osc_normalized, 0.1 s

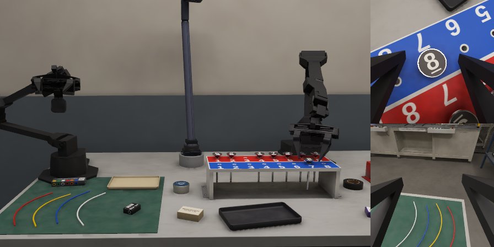R 257 -473 1179, 98 2 -21, 3 -100 5, 66. L 373 314 971, 48 -35 -80, -60 -80 0, 59. Camera 1424 -236 1291, -97 14 -19, 15 99 0

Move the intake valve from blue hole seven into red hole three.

[0.000, 0.000, 0.000, 0.000, 0.000, 0.000, -1.00, 0.000, 0.000, -0.003, 0.000, 0.000, 0.000, -0.79]
